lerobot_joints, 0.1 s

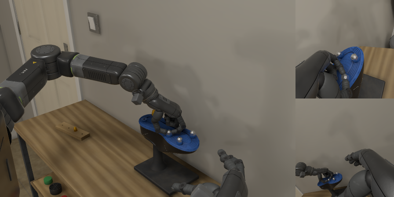R joints 38 38 -14 108 -77 53 -146, 463 -99 356, -21 95 -22, 93 27 25, 96, tips 15 -12 123, 21 106 124, 4 106 125, -13 107 122, -28 104 102. L joints 111 65 -111 105 81 -51 28, 515 297 203, -1 0 -100, -96 29 1, 4, tips 18 -33 106, 19 -60 107, 7 -44 64, -10 -41 57, -22 -41 52. Torso joints 301. Base. Camera 246 -622 785, 20 88 -43, 97 -24 -6
{"right_j1.pos": 37.9, "right_j2.pos": 37.7, "right_j3.pos": -14.4, "right_j4.pos": 108.4, "right_j5.pos": -76.7, "right_j6.pos": 53.1, "right_j7.pos": -146.2, "right_grip.pos": 100, "right_thumb_x.pos": 15.0, "right_thumb_y.pos": -12.0, "right_thumb_z.pos": 123.1, "right_index_x.pos": 21.1, "right_index_y.pos": 105.7, "right_index_z.pos": 124.2, "right_middle_x.pos": 4.0, "right_middle_y.pos": 106.3, "right_middle_z.pos": 125.3, "right_ring_x.pos": -12.5, "right_ring_y.pos": 106.7, "right_ring_z.pos": 121.6, "right_little_x.pos": -28.1, "right_little_y.pos": 104.4, "right_little_z.pos": 102.2, "left_j1.pos": 110.9, "left_j2.pos": 64.6, "left_j3.pos": -110.7, "left_j4.pos": 104.7, "left_j5.pos": 80.6, "left_j6.pos": -51.1, "left_j7.pos": 27.6, "left_grip.pos": 4, "left_thumb_x.pos": 17.8, "left_thumb_y.pos": -33.4, "left_thumb_z.pos": 105.9, "left_index_x.pos": 18.5, "left_index_y.pos": -60.2, "left_index_z.pos": 106.8, "left_middle_x.pos": 6.7, "left_middle_y.pos": -44.0, "left_middle_z.pos": 63.7, "left_ring_x.pos": -9.7, "left_ring_y.pos": -40.8, "left_ring_z.pos": 57.0, "left_little_x.pos": -21.5, "left_little_y.pos": -40.6, "left_little_z.pos": 51.8, "t1.pos": 301.3, "forward.pos": 0.0, "left.pos": 0.0, "turn_left.pos": 0.0}

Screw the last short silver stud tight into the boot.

{"right_j1.pos": 38.1, "right_j2.pos": 37.7, "right_j3.pos": -14.5, "right_j4.pos": 108.4, "right_j5.pos": -76.7, "right_j6.pos": 53.1, "right_j7.pos": -146.0, "right_grip.pos": 100, "right_thumb_x.pos": 14.9, "right_thumb_y.pos": -12.0, "right_thumb_z.pos": 123.1, "right_index_x.pos": 21.1, "right_index_y.pos": 105.6, "right_index_z.pos": 124.3, "right_middle_x.pos": 3.9, "right_middle_y.pos": 106.3, "right_middle_z.pos": 125.3, "right_ring_x.pos": -12.6, "right_ring_y.pos": 106.7, "right_ring_z.pos": 121.6, "right_little_x.pos": -28.1, "right_little_y.pos": 104.3, "right_little_z.pos": 102.2, "left_j1.pos": 108.3, "left_j2.pos": 64.5, "left_j3.pos": -108.2, "left_j4.pos": 97.0, "left_j5.pos": 101.6, "left_j6.pos": -49.0, "left_j7.pos": -8.5, "left_grip.pos": 0, "left_thumb_x.pos": 18.7, "left_thumb_y.pos": -39.1, "left_thumb_z.pos": 103.3, "left_index_x.pos": 19.2, "left_index_y.pos": -55.8, "left_index_z.pos": 104.9, "left_middle_x.pos": 6.7, "left_middle_y.pos": -44.2, "left_middle_z.pos": 62.9, "left_ring_x.pos": -10.5, "left_ring_y.pos": -41.6, "left_ring_z.pos": 56.6, "left_little_x.pos": -21.4, "left_little_y.pos": -41.4, "left_little_z.pos": 51.0, "t1.pos": 300.4, "forward.pos": 0.0, "left.pos": 0.0, "turn_left.pos": 0.0}
